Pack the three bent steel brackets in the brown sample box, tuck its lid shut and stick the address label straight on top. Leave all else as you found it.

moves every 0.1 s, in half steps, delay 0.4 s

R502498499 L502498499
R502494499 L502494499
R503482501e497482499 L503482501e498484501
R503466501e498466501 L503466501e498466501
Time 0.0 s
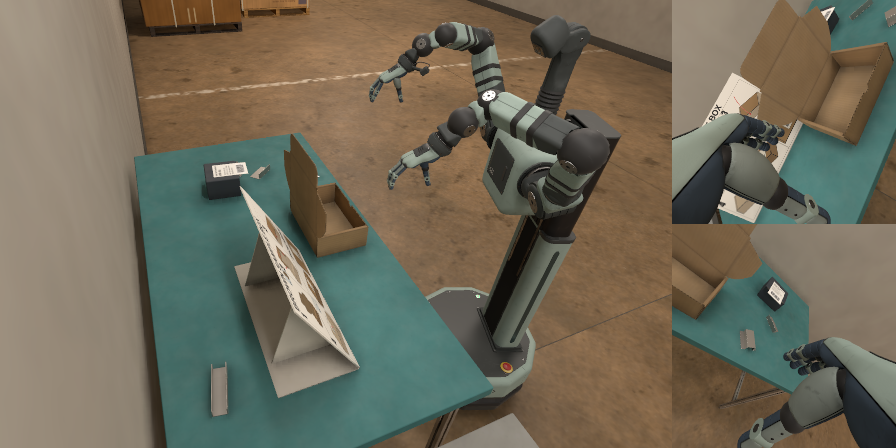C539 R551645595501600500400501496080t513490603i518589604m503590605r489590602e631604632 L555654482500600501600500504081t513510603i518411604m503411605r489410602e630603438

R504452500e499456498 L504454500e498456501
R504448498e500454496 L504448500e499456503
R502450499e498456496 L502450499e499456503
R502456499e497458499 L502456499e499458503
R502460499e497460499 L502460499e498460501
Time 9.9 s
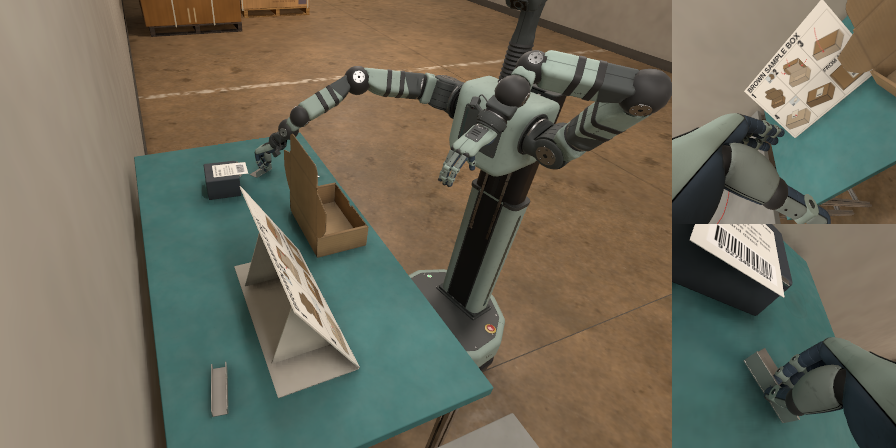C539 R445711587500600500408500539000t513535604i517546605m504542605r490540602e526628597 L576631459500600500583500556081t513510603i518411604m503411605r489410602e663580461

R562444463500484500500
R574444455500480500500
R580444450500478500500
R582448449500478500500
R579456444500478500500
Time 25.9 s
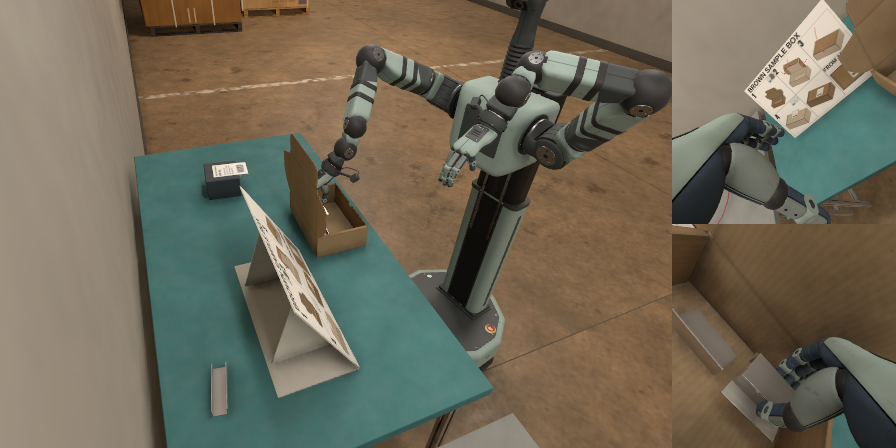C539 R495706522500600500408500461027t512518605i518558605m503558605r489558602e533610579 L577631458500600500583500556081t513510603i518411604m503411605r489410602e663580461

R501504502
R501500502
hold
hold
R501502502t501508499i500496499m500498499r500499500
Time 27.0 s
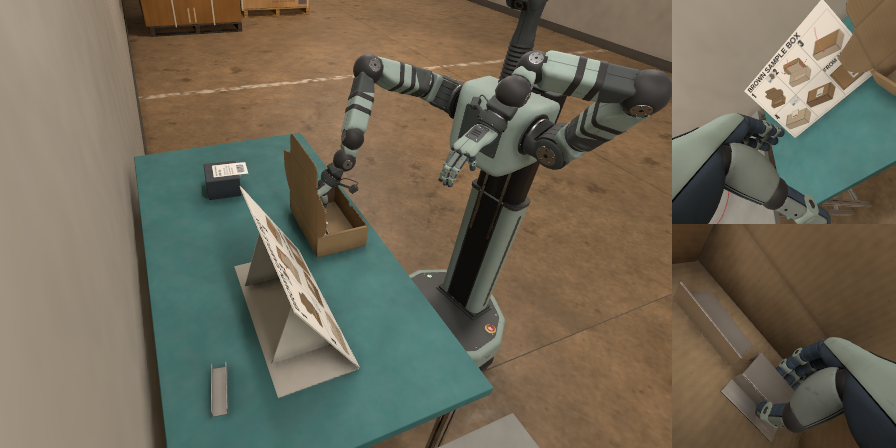C539 R495713521500600500408500461030t512516605i518559606m503559606r489559602e532614577 L577631458500600500583500556081t513510603i518411604m503411605r489410602e663580461

R504468503t500493500i500509500m500509500r500509500
R507448505t500492500i500510500m500510500r500510500
R511434508t500496500e510462524
R513428516498496501500r500503500
R510430529499492503500
R501442549497486504500
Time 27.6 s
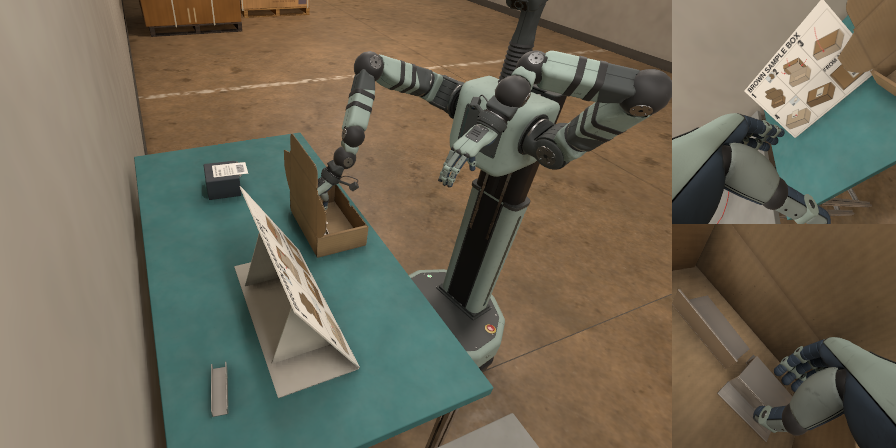C539 R495710521500600500408500461040t512512605i518564606m503564606r489565602e532611578 L577631458500600500583500556081t513510603i518411604m503411605r489410602e663580461

R489458566494480505500
R475478583492472506500
R465492594490468507500
R463498598490466507500e510548641
R461498599491466509500
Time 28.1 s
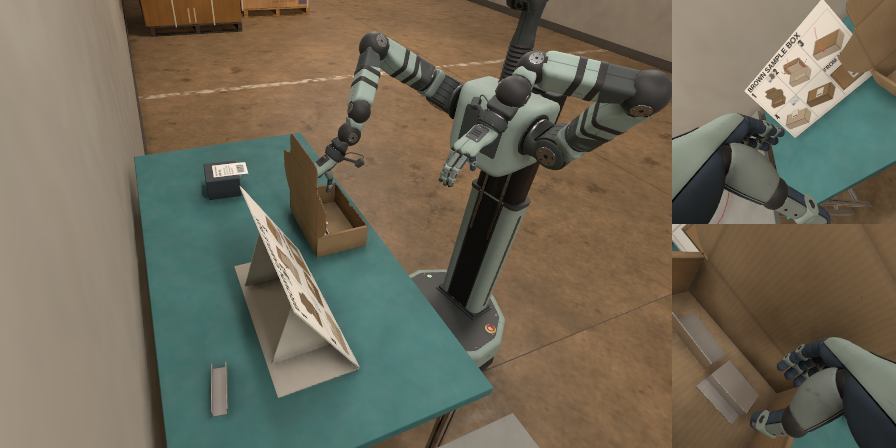C539 R497692528498600499411498455050t512508605i518571606m503571606r489571602e535600591 L577631458500600501583500556081t513510603i518411604m503411605r489410602e663580461

R460498597489466510500
R458496594489466510500
R451496588489464510500
R441496582491464509500
R431496576491466509500
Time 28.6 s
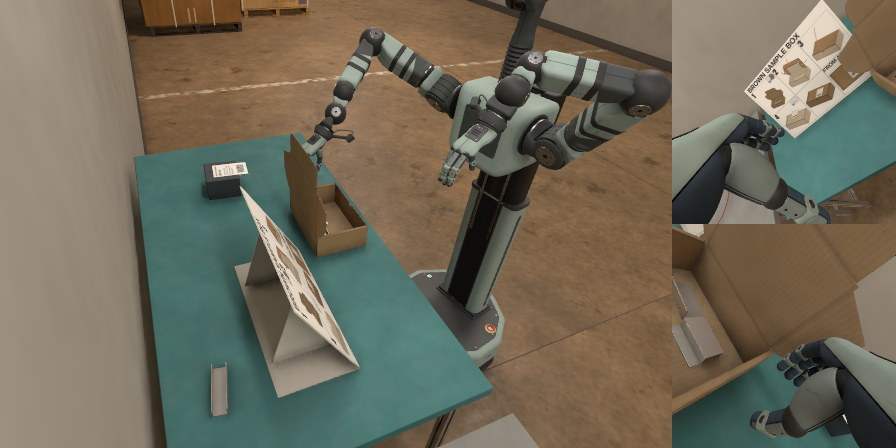C539 R487689554493599487430485430050t512508605i518571606m503571606r489571602e541611633 L576631459500600500583500556081t513510603i518411604m503411605r489410602e663580461

R427494572491468509500
R433492562491470509500
R443490552492476506500
R461492538496482505500
R479496524497488504500
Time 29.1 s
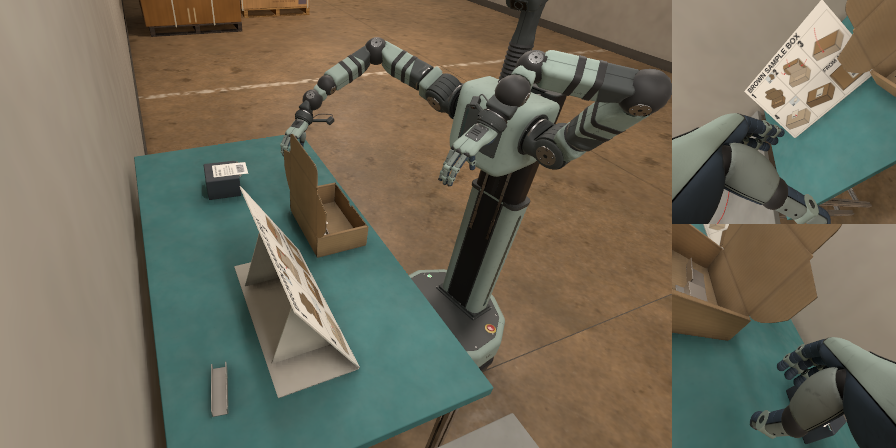C539 R473689575490596475455473415050t512508605i518571606m503571606r489571602e543619641 L577631459500600500583500556081t513510603i518411604m503411605r489410602e663580461

R492496511
R499496503498500501500
hold
hold
hold
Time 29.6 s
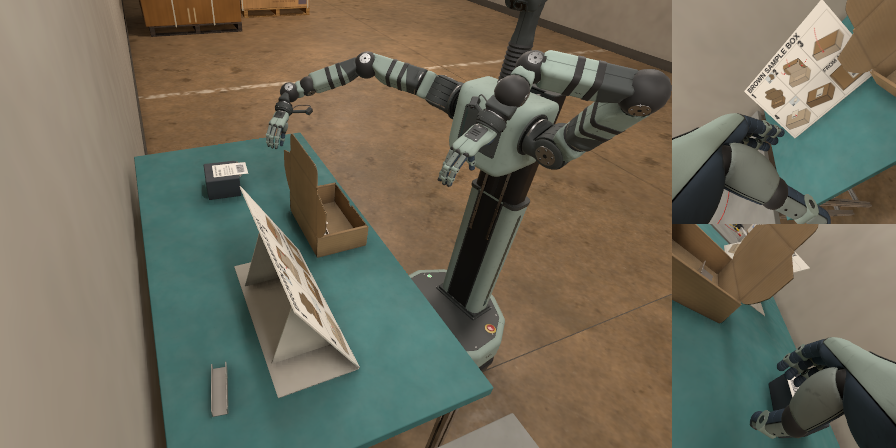C539 R459688588491594467476466409050t512508605i518571606m503571606r489571602e535630632 L576631459500600500583500556081t513510603i518411604m503411605r489410602e663580461

hold
R505498497
R507496496
hold
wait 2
B502502497
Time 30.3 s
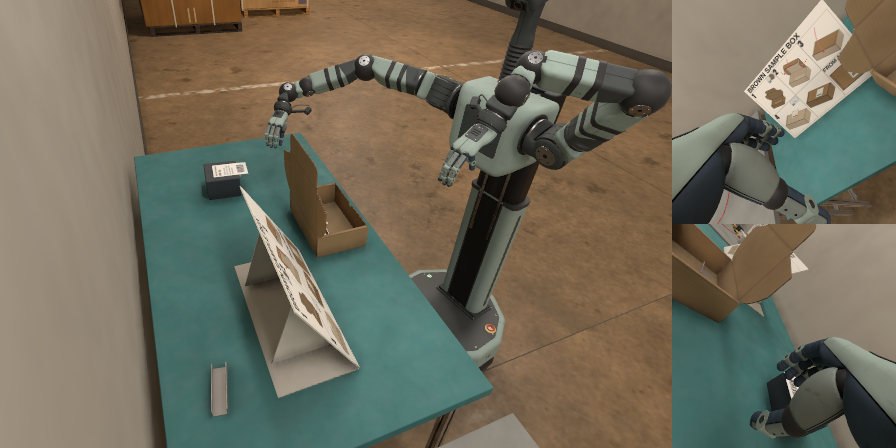C539 R459687588491594467476466409050t512508605i518571606m503571606r489571602e535630633 L576631459500600500583500556081t513510603i518411604m503411605r489410602e663580461

B506508489
B513516476
B520525464
B526532454
B531538444
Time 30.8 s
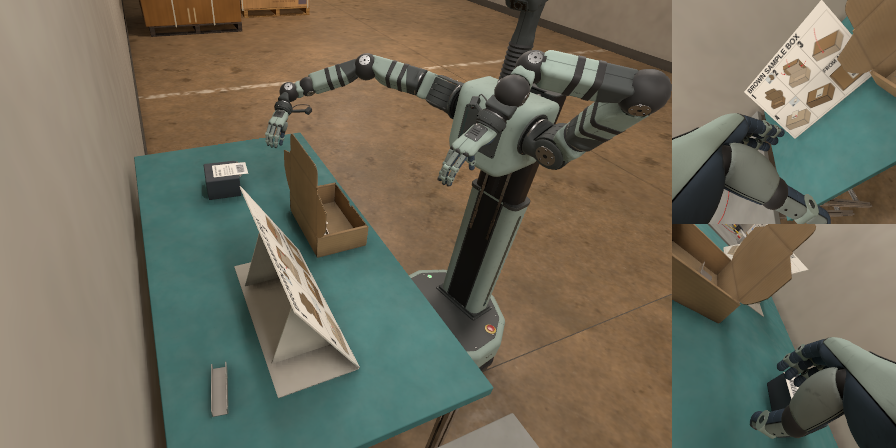C539 R459687588491594467475465410050t512508605i518571606m503571606r489571602e535630633 L576631459500600500583500556081t513510603i518411604m503411605r489410602e663580461

B536542436
B540546430
B543549426
B544550424
B544550424
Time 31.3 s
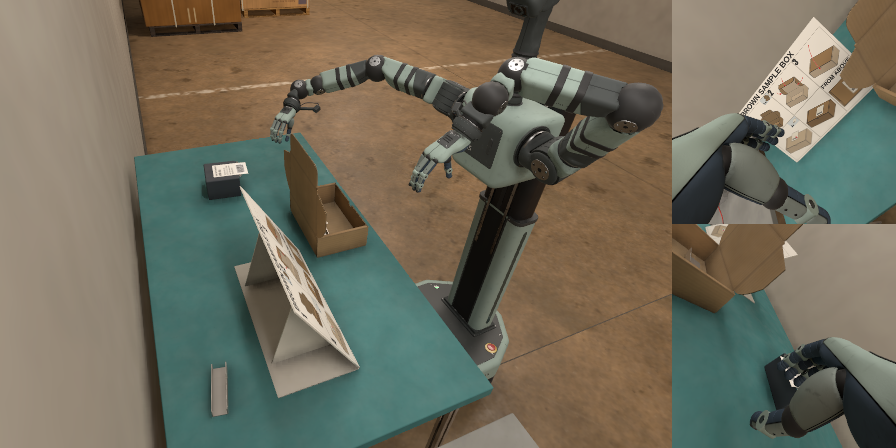C539 R464687599484594469458466416050t512508605i518571606m503571606r489571602e548630628 L554631449500600501592500539081t513510603i518411604m503411605r489410602e639580434

B542548427
B539545431
B535541438
B530536446
B524529457
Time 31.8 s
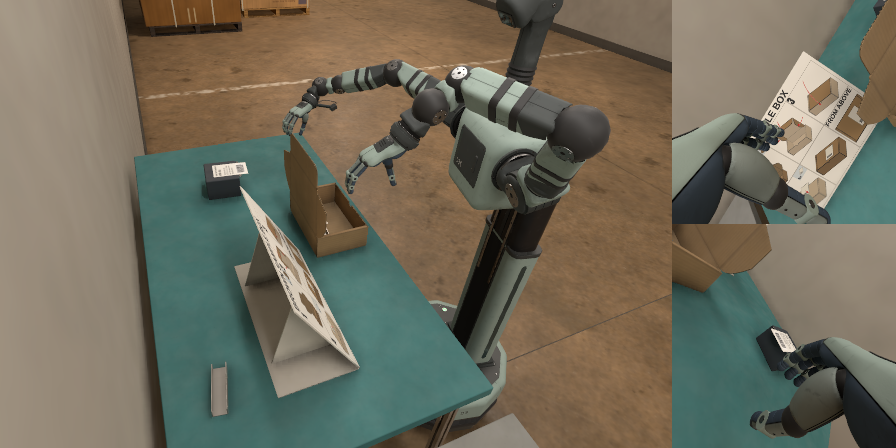C539 R475687613477594475436466431050t512508605i518571606m503571606r489571602e563630617 L519631444500600501599500511081t513510603i518411604m503411605r489410602e597580406

B518522467
B511514480
B504506492
hold
hold
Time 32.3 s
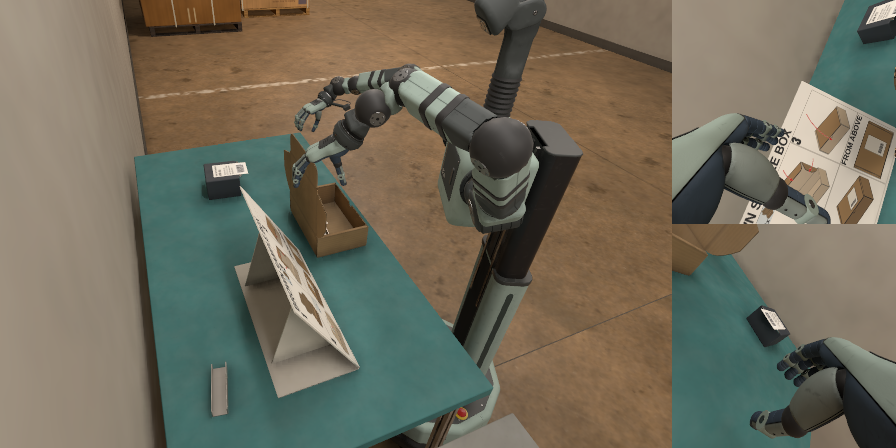C539 R483687620473594480425466444050t512508605i518571606m503571606r489571602e571630609 L497631446500600501600500494081t513510603i518411604m503411605r489410602e569580395

L501502475500502500500t500497501i500503501m500503500r500504500 B500500500
L491510444500506500500t500494501i500507501m500507500r500507500
L488512421500508500500i500506501m500505500r500505500
L491512408500510500500t500496500i500505500m500505500r500505500
L494512402500510500500t500497500m500501500r500505500
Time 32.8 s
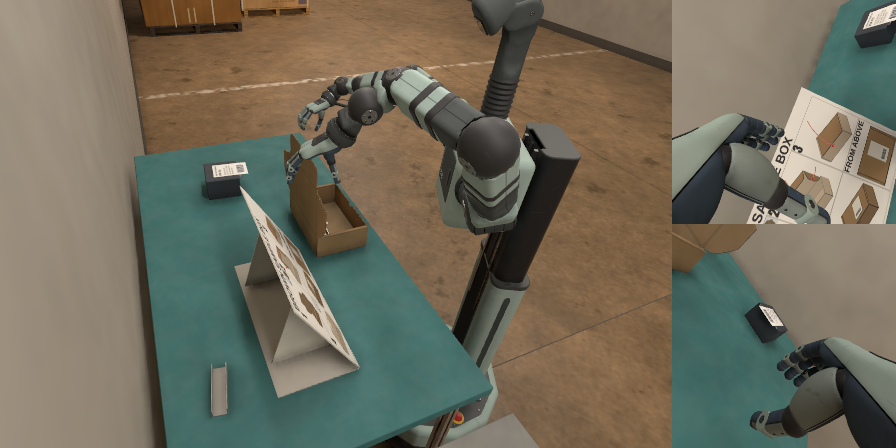C539 R486687622472594480424465446050t512508605i518571606m503571606r489571602e573630608 L495631447500600500600500491081t513510603i518411604m503411605r489410602e563580394

L494512402500510500500t500488502i500506501m500504500
L493512400500512500500t500498500i500501500m500501500r500501500
L491514399500512500500t500497500i500502500m500501500r500501500
L490514397500510500500t501484499i500509500m500505500
L492514396500510500500t500502500i500499500m500501500e505540475
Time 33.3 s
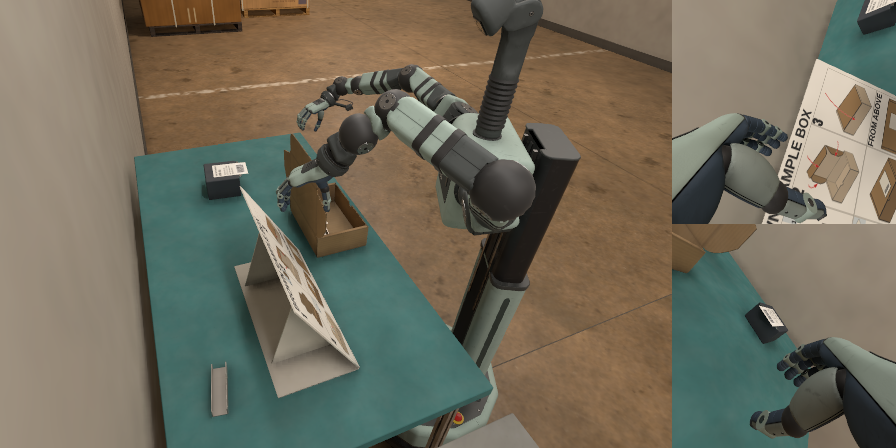C539 R485687621472594480424466445050t512508605i518571606m503571606r489571602e573630607 L491634424500600500599500483072t513503604i518420605m503417605r490419602e567590380

L493514398500512500500t500505499m500501500
L493514400498512501500
L494516402498512501500
L498520404500510500500
L505530410498510501500
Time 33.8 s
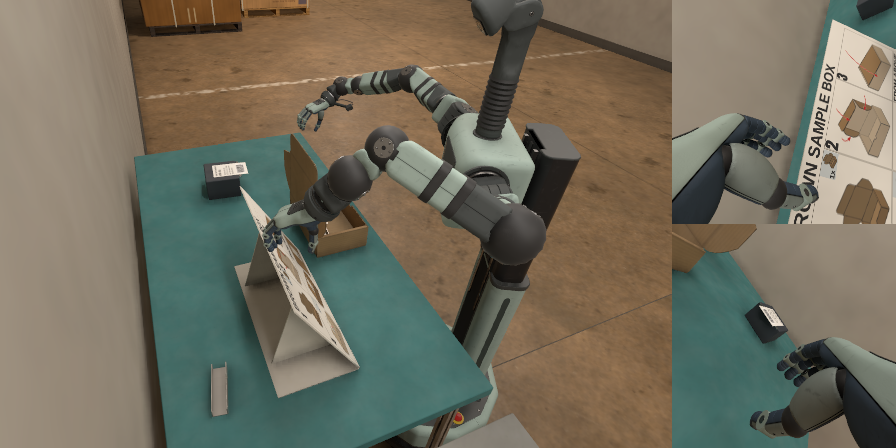C539 R485687621472594480424466445050t512508605i518571606m503571606r489571602e573630607 L487638394500600501596500471062t513496605i518423606m503421605r490421602e571604369

L513540417498510501500
L523552423500508500500
L530560428500506500500
L536564430498506501500
L536564434498508501500
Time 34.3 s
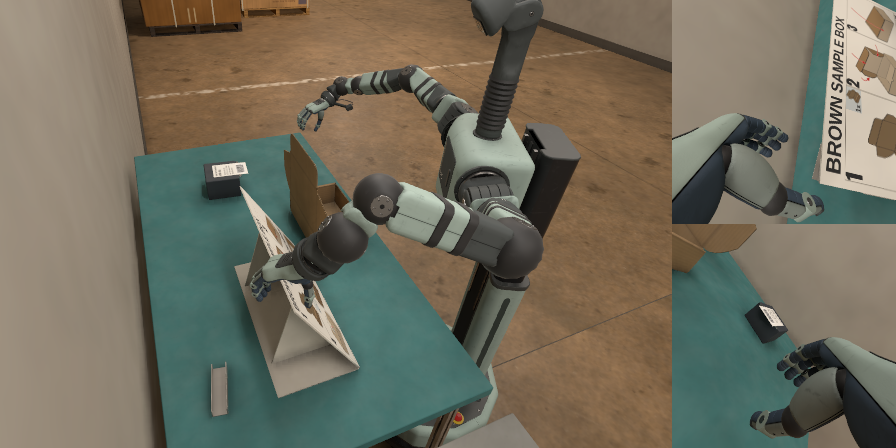C539 R485687621472594480424466445050t512508605i518571606m503571606r489571602e573630607 L486645370500600500593500463067t513500604i518421606m503421605r490421602e571607367

L532558443500506500500
L525548453500504500500
L521534467498504501500
L514520479
L509508491
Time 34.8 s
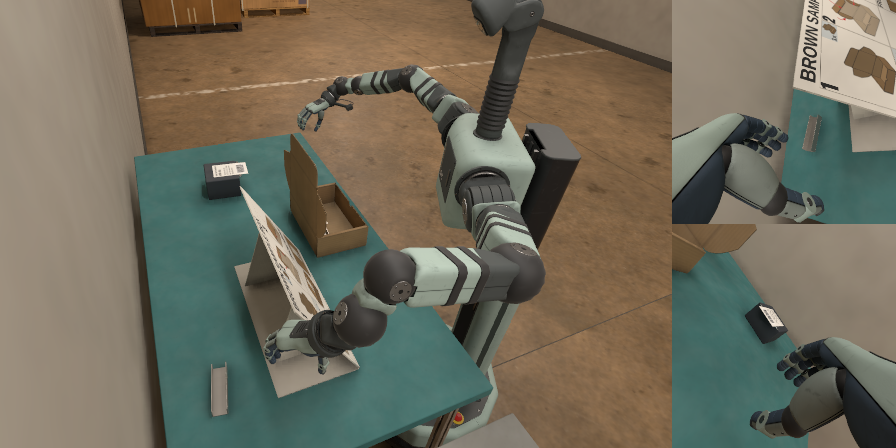C539 R485687621472594480424466445050t512508605i518571606m503571606r489571602e573630607 L493661351500600500590500457067t513500604i518421606m503421605r490421602e573616363

L505502497500500500500
hold
hold
hold
hold
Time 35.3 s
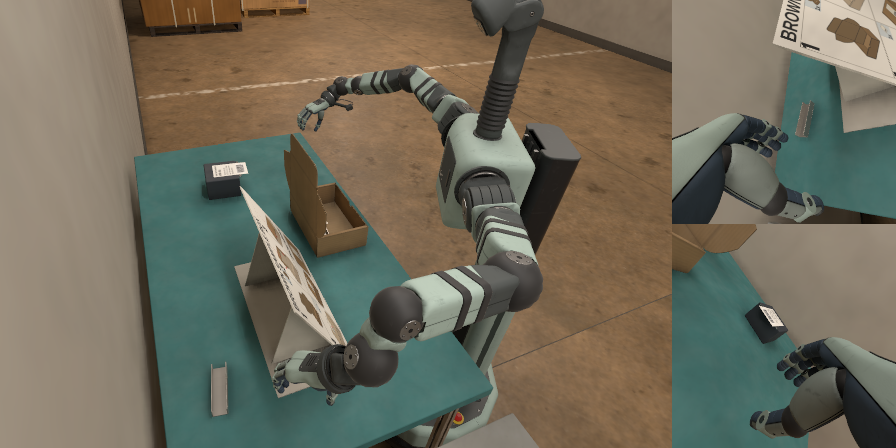C539 R485687621472594480424466445050t512508605i518571606m503571606r489571602e573630607 L497668344500600500589500454067t513500604i518421606m503421605r490421602e573619362

L504498503
L504496503
hold
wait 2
B504503500
B513511500
